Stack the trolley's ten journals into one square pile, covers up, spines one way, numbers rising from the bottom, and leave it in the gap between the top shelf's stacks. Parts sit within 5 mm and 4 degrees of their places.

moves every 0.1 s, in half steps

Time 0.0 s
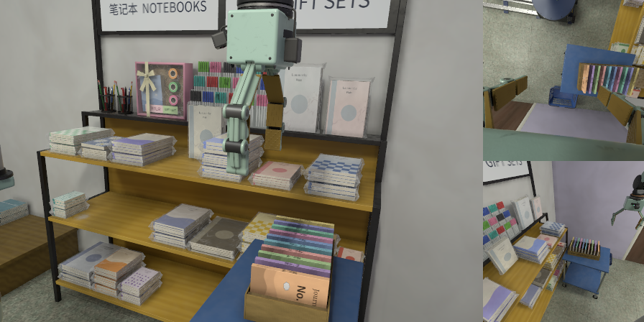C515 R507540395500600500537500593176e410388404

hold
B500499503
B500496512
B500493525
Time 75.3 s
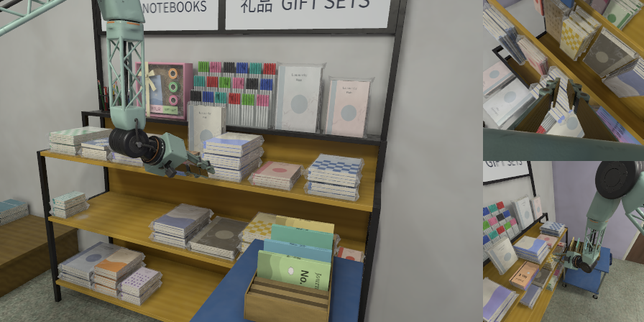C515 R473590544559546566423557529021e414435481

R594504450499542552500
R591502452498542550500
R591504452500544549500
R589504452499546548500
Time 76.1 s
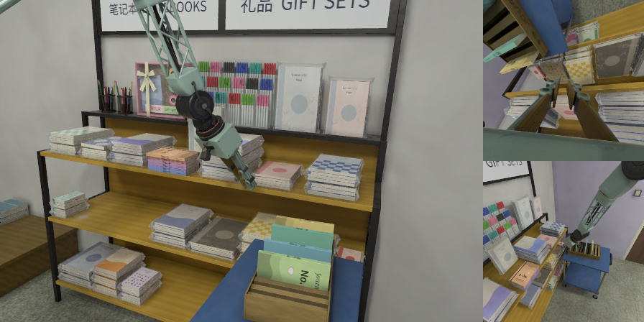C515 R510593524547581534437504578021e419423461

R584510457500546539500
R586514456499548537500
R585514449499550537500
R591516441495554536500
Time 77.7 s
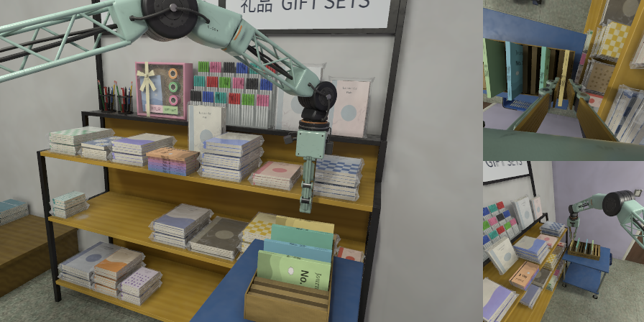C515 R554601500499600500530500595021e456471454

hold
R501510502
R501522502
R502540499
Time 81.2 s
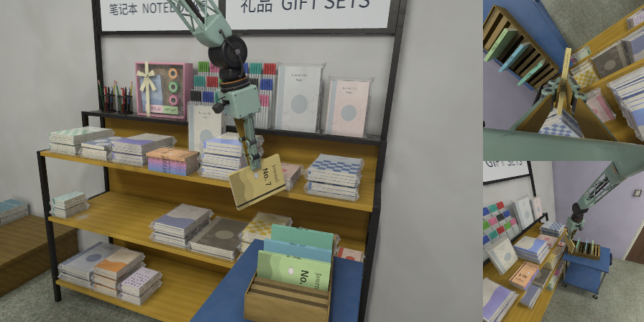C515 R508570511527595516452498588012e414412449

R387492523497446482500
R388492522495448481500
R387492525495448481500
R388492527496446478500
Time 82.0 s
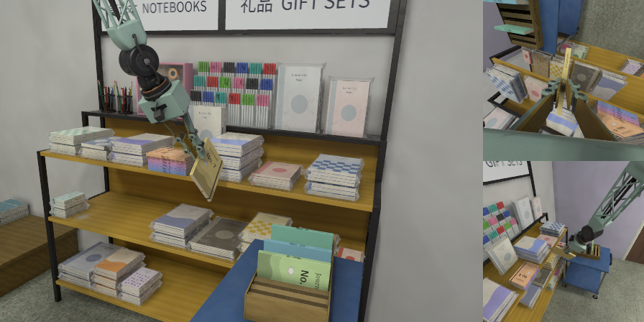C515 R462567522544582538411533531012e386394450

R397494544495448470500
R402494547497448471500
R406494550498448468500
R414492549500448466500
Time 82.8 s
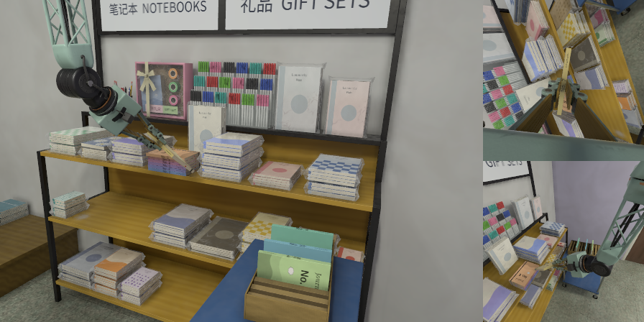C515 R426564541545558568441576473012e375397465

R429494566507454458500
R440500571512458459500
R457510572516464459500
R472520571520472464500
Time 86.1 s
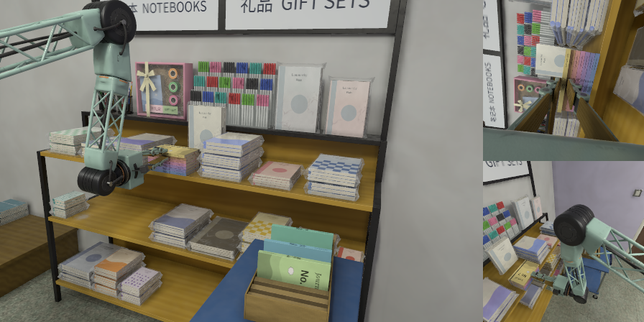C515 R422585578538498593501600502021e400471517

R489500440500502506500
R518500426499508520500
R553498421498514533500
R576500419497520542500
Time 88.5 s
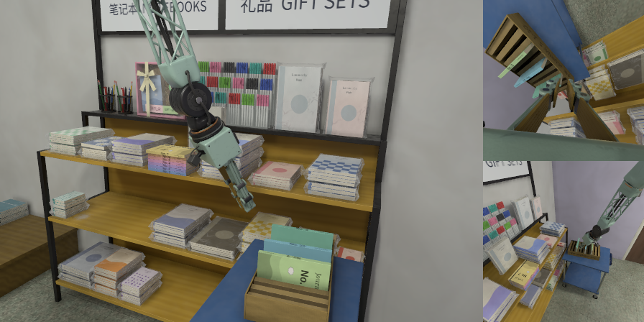C515 R507593479542589521456499590021e421413439

R574516415499550535500
R574516415499548535500
R580518402499550535500
R576522408496550534500
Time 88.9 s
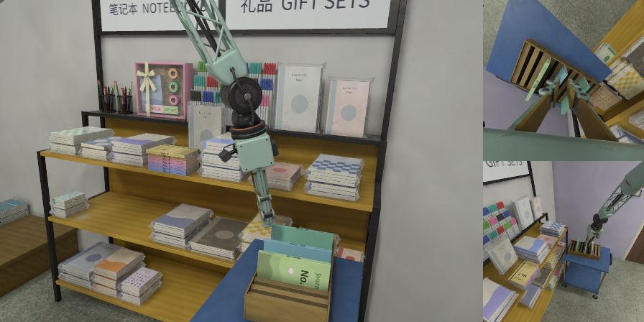C515 R522597461522597510491492599021e432420430

R571522419495550532500
R566520423492548529500
R559518430492542524500
R543514451493530516500
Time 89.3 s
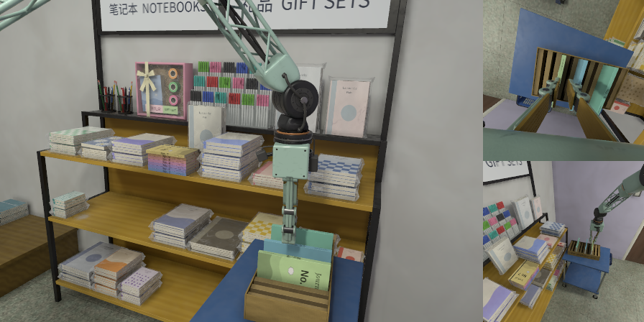C515 R534600446502600502524498597021e446435423

R528512468495518508500
R513508489
R506502498497502499500
hold
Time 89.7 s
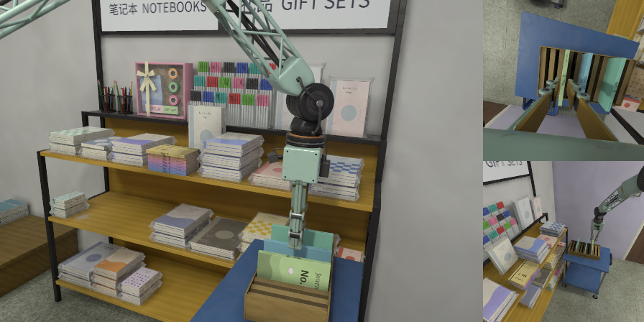C515 R537601443499600500530500596021e450440421

hold
hold
hold
R498510501
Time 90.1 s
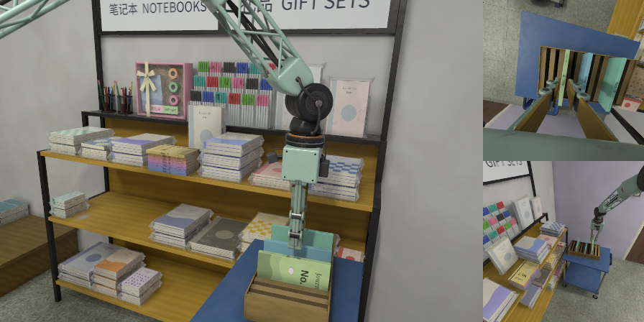C515 R537601443500600500529500596021e450440421

R498522501
R499540503
R501550502
R500546500
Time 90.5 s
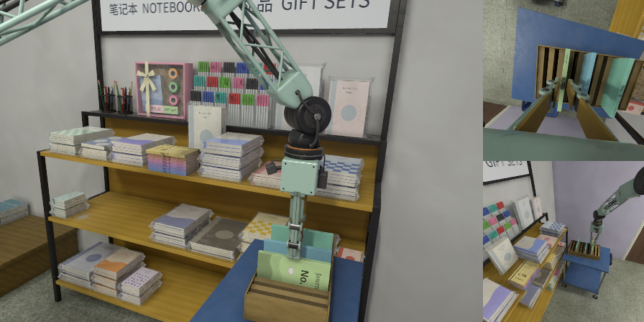C515 R536610443499600500529500596021e453444422

R500532500
R500514500
hold
hold
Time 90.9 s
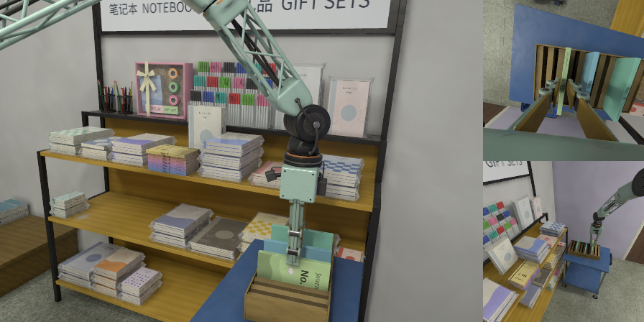C515 R536612443500600500529500596021e454446423

R500498500500500500479
hold
hold
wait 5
R497500499
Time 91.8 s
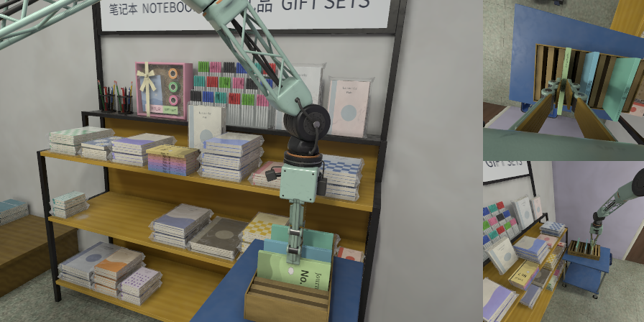C515 R536612443499600500529500596012e454446423

hold
hold
hold
hold
R502488499
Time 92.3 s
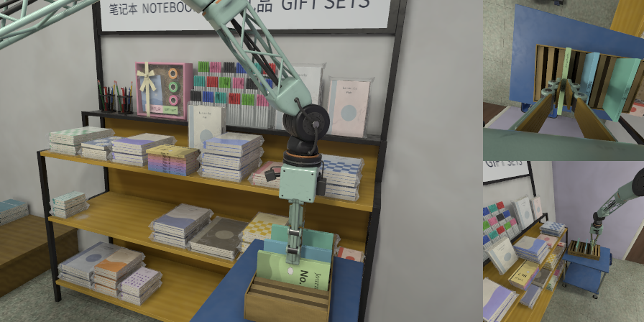C515 R536612443499600500529500596012e454446423

R502470499
R500438500
R500410500
R500390500
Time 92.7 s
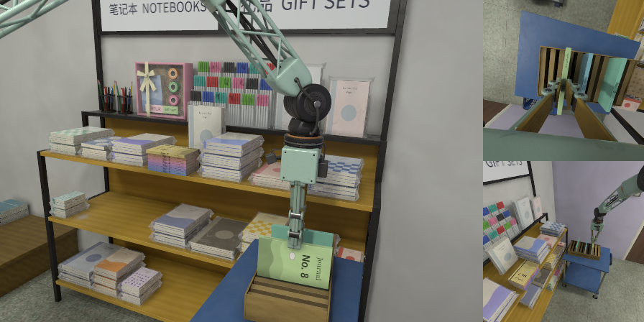C515 R536599443500600500529500596012e450439422

R497384503500498500500
R489386511501492497500
R476390520502484493500
R453410538501472487500
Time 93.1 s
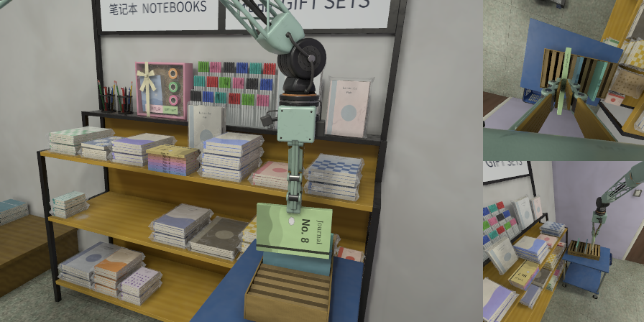C515 R533576446505600501521498598012e439424420

R432432557502460482500
R417456569500450478500
R412468573500446478500
R411476574500446478500
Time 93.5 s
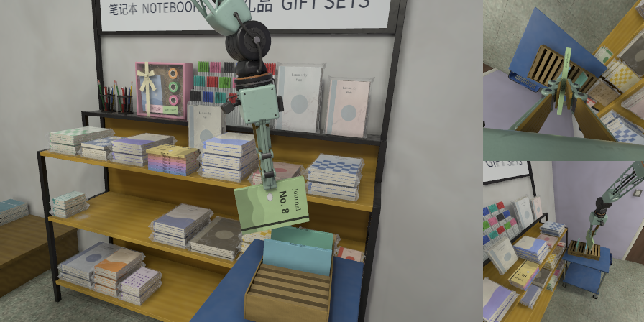C515 R516568460522597506485497599012e419406424

R412476571500446478500
R412474571499444477500
R414476570499446475500
R415478569497448475500
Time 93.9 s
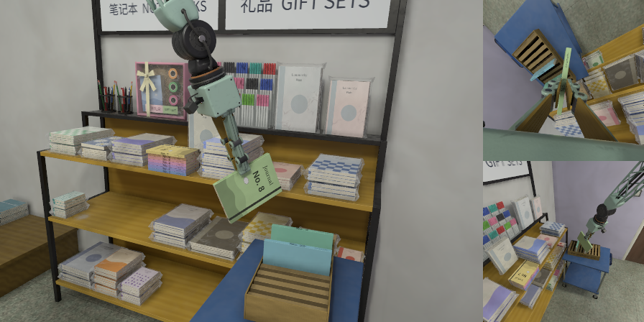C515 R498563475537591517449505586012e402395428

R421480567496452478500
R421480567493452477500
R418480571494450472500
R410482578492448469500
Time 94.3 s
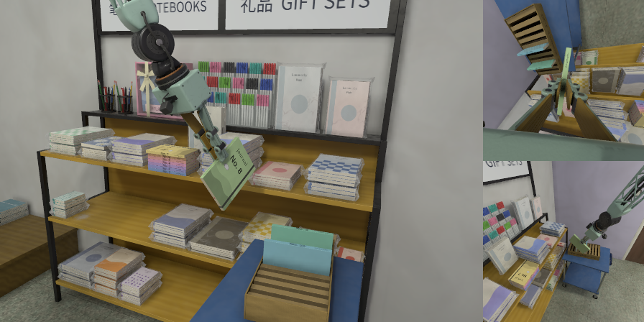C515 R482558488548583528425522563012e389389431

R406484584492448469500
R411486584493448471500
R409486585495446470500
R411488584494446468500
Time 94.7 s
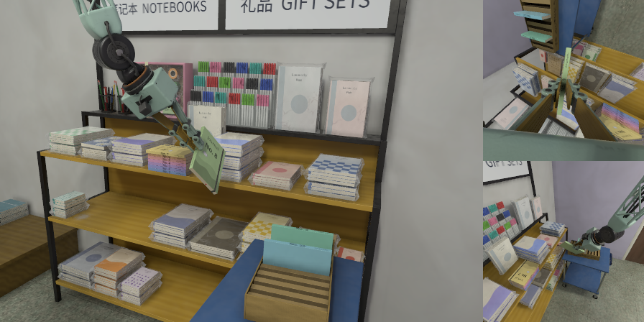C515 R463555505555573542416545531012e380386438

R412492584494446468500
R415496585492448469500
R415498585492448469500
R413500585494448468500
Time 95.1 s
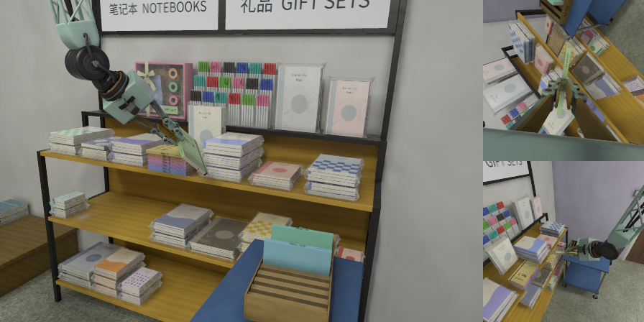C515 R445554521554563556425566499012e375388447

R415504585494448468500
R416508587496450467500
R415510585496450467500
R418514586496452467500
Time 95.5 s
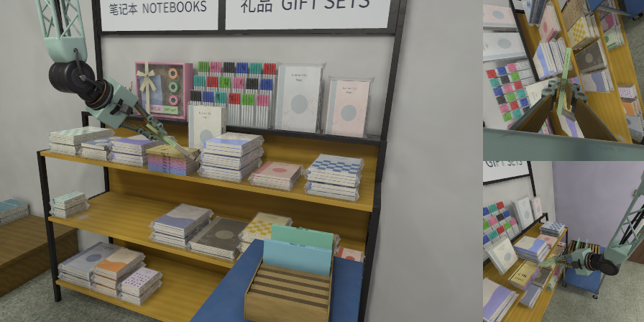C515 R427555538547553570448581473012e374393459

R418518588496452467500
R431524587503458469500
R447532585512466470500
R467540580517472472500
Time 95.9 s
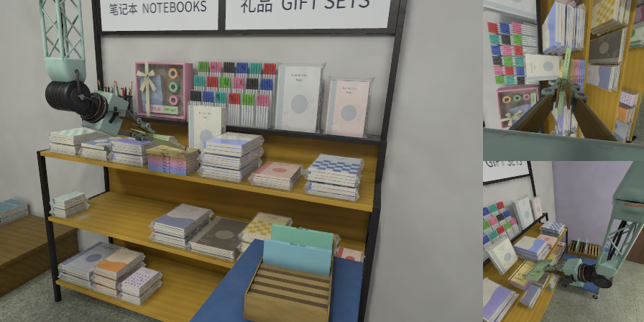C515 R414560555539542582477591465012e376404476

R489542565522482479500
R506540554526488484500
R513542549526492485500
R516542545526496485500
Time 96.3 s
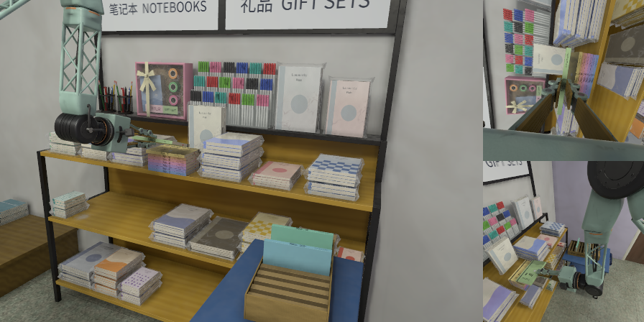C515 R415568566537524590491597478012e387427495

R519544542529498487500
R522544539530498488500
R523542536529498491500
R520534529525500492500
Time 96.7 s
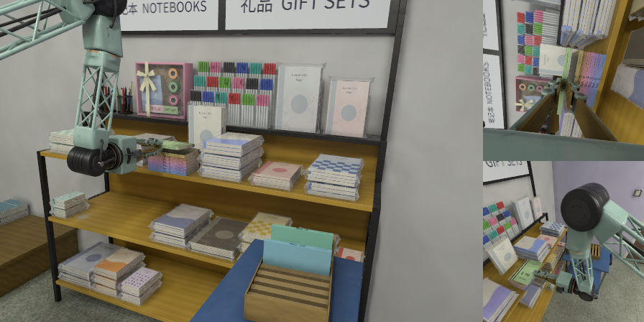C515 R419576574537504593499600497012e397453510

R515524522517500493500
R507514512509500496500
hold
hold
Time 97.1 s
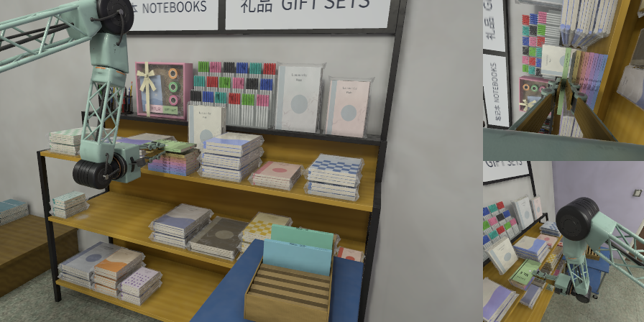C515 R420579576537497593501600503012e400465514

hold
R503506503
R505514507
R507516512
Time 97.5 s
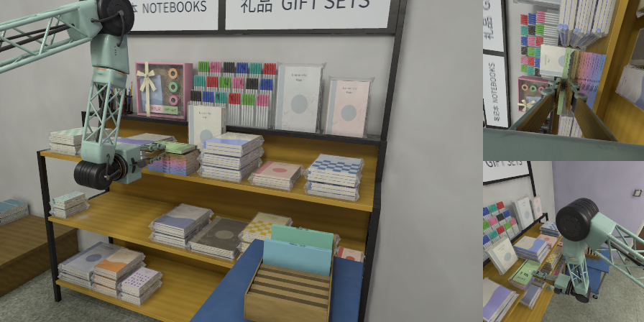C515 R421580577537498593501600502012e400465514

R507512517
R507506519
R507502519
R506502515
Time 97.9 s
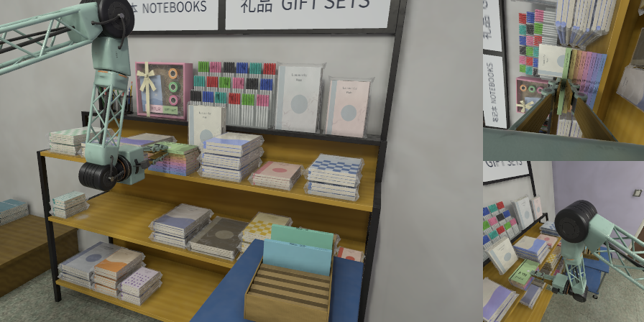C515 R422582580537497593501600503012e400467515

R504504509500500500510
R502504506502500499508
R501502502
hold
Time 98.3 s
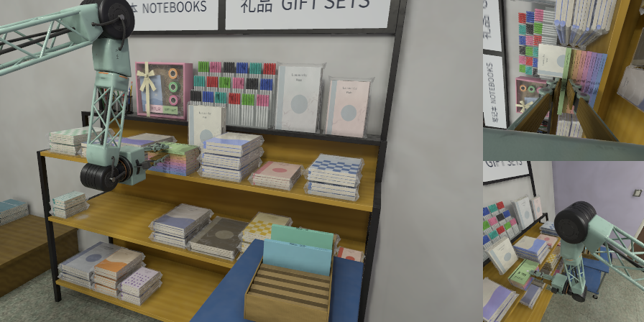C515 R423582581537497593501600503020e400468516

hold
hold
R496500489
R490500474
R487502451497502499500
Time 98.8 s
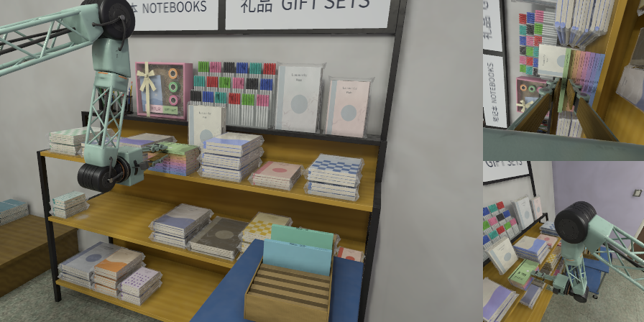C515 R421582578538497593501600503021e400468515

R494502436496504500500
R531502432485510499500
R571500436475516497500
R596500437467518498500
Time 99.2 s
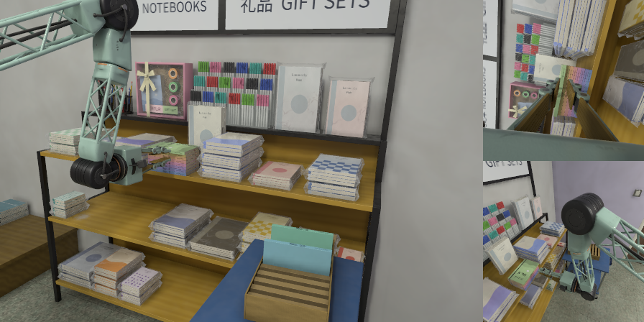C515 R430583564545508589502599490021e405462509

R600504437464518501500
R599502435463518504500
R600504437461518504500
R597504436460518507500
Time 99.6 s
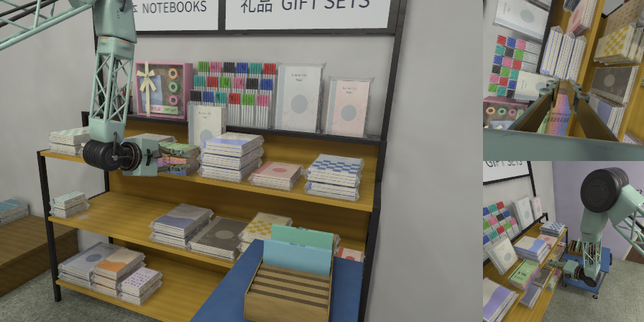C515 R450584551554528579499594467021e410445493

R597506436458516508500
R597506434457516510500
R597508436458514512500
R596508437458512514500
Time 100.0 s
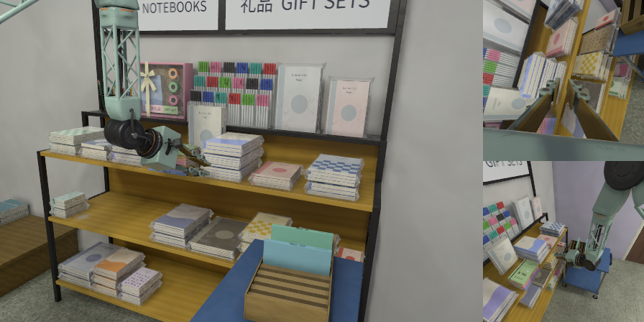C515 R470586539558549565491583445021e411428476

R597508434459512516500
R597508434460512518500
R595510435462510519500
R595512435462508519500
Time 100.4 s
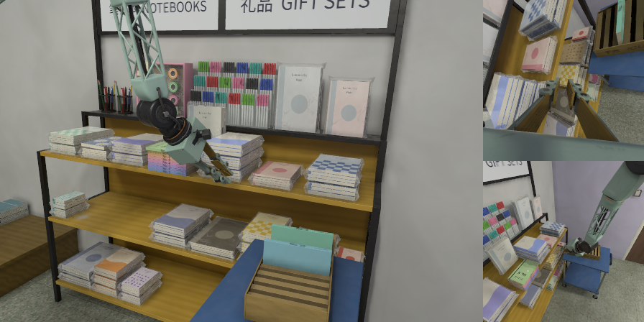C515 R490589525554570547479565427021e412419463

R595514435463506521500
R596514437466504522500
R595514435468502523500
R595516435470500522500
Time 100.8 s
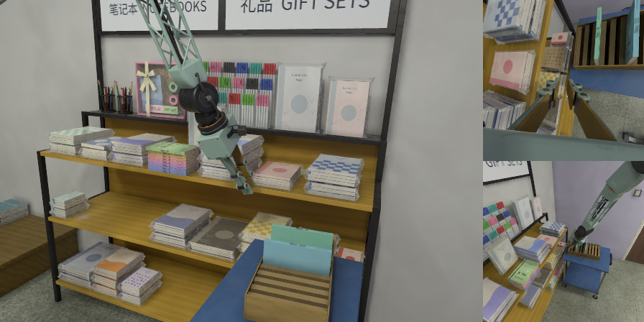C515 R509592512542586528470543415021e419419454

R595518435471498524500
R598522432474494527500
R603520423476494527500
R594522433479494528500
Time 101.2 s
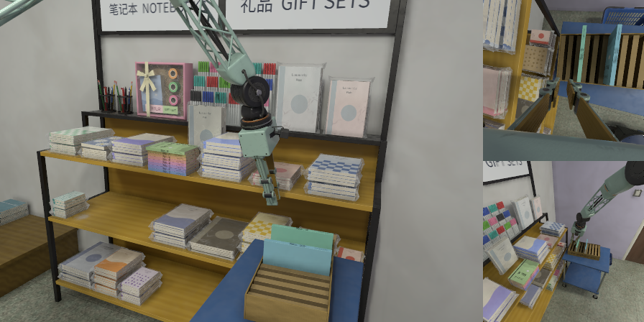C515 R529595498523596514468521408021e432430449

R591526437479494528500
R586528439480494527500
R575524445483494524500
R556518461489494515500
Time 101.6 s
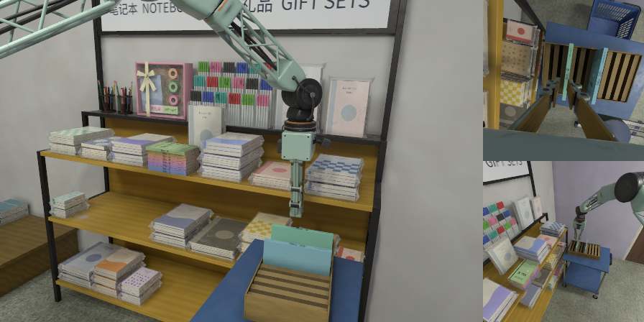C515 R546600486502600502470502405021e449451445

R535516475493496509500
R514508492
hold
hold
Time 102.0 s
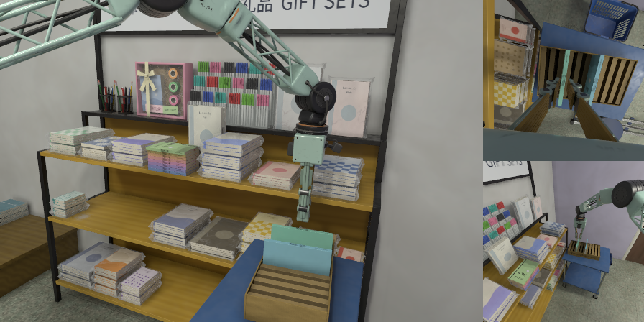C515 R549601484499600500471500404021e454459445

hold
hold
hold
R500510500
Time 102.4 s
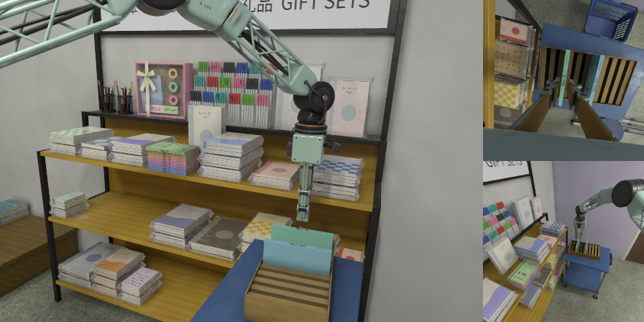C515 R549601484500600500471500404021e454458445

R499524498
R499542498
R500550500
R500544500
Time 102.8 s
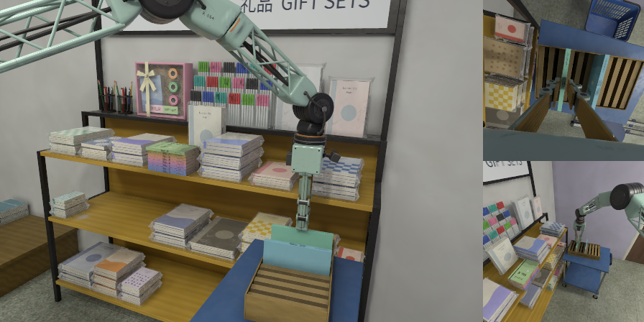C515 R549609484500600500471500404021e455462445

R500532500
hold
R500504500
hold
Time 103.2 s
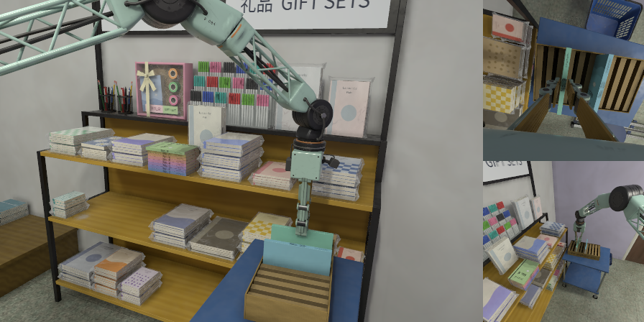C515 R549612484500600500471500404021e456465446

R500500500500500500479
hold
hold
hold
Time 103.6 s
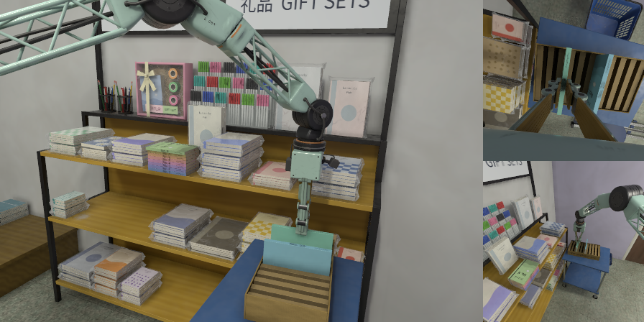C515 R549612484500600500471500404012e456465446

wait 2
R500486500
R500470500
R500438500
R500414500
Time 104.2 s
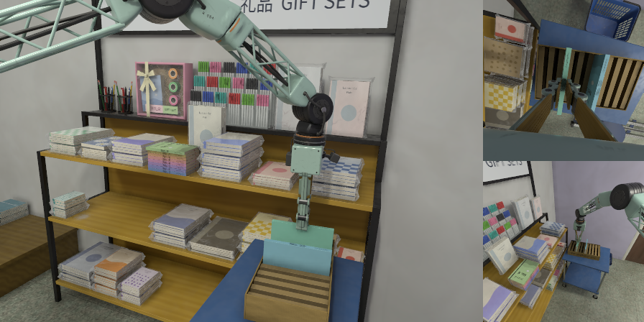C515 R549607484500600500471500404012e455461445

R500392500
R496384501500502500500
R483386507501502497500
R466392513504504494500
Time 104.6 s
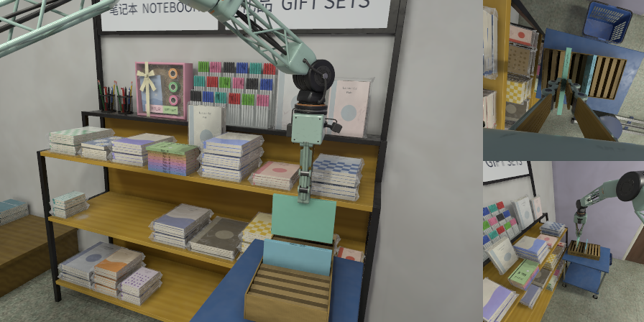C515 R547584484502600501470501405012e448447443

R446412521506506489500
R429434528508508486500
R411458535509508484500
R399468539511508483500
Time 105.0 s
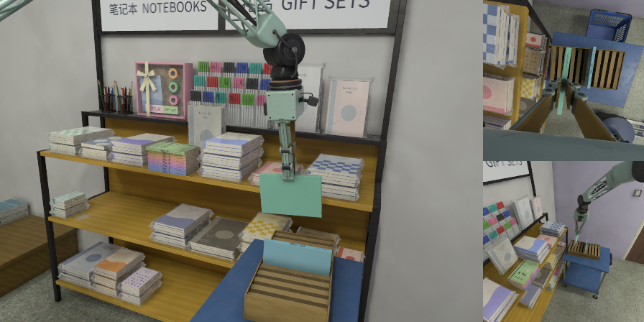C515 R534570490514599506466511407012e431425442

R394476541514508482500
R394478541515510483500
R395478543518508485500
R395478545518506486500
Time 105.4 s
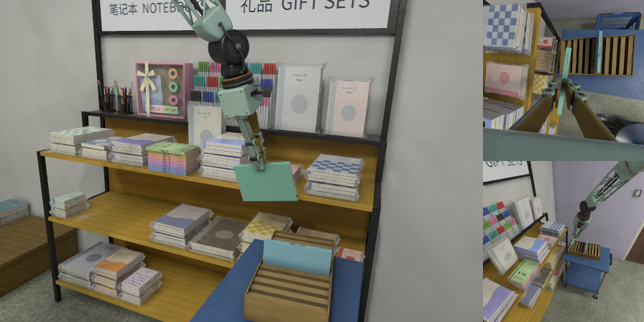C515 R512566499531593517463528411012e411406442

R395480545519506488500
R396480547521506488500
R399480548521504488500
R399480550523502487500
